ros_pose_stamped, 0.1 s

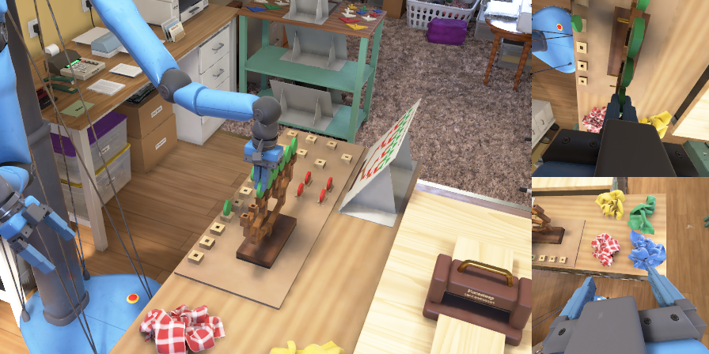R 389 -428 344, 61 16 -78, 26 -97 0, 94. L 655 70 271, 0 -9 -100, 100 0 0, 9. Base. Camera 1135 -1088 1204, -30 75 -59, 92 39 3
right_pose: {position: {x: 0.3891, y: -0.4278, z: 0.3443}, orientation: {x: -0.935, y: -0.123, z: -0.330, w: 0.043}}
right_gripper: {position: 0.0940}
left_pose: {position: {x: 0.6552, y: 0.0701, z: 0.2710}, orientation: {x: 0.706, y: 0.707, z: -0.032, w: 0.029}}
left_gripper: {position: 0.0091}
base: {forward: 0.0000, left: 0.0000, turn_left: 0.000}

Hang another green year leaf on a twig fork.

right_pose: {position: {x: 0.3892, y: -0.4276, z: 0.3444}, orientation: {x: -0.935, y: -0.123, z: -0.330, w: 0.043}}
left_pose: {position: {x: 0.6552, y: 0.0701, z: 0.2709}, orientation: {x: 0.706, y: 0.707, z: -0.032, w: 0.029}}
left_gripper: {position: 0.0321}
